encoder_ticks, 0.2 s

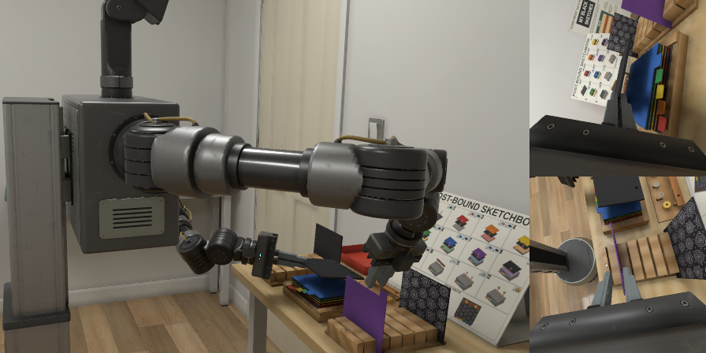R joints 91 53 -94 100 -64 21 52, 521 -273 150, -1 50 -86, 100 -2 -2, 20. L joints 35 28 -93 116 52 -34 -63, 511 24 94, 85 -51 -13, -15 0 -99, 3. Torso joints 738. Base. Camera -143 -1144 544, 41 89 -17, 91 -41 3
3082,2655,975,3183,1322,2283,2636,20,2450,2368,991,3365,2641,1658,1336,3,738,0,0,2048

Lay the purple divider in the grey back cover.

3050,2652,969,3173,1345,2262,2620,20,2447,2372,987,3354,2638,1680,1343,0,738,0,0,2048
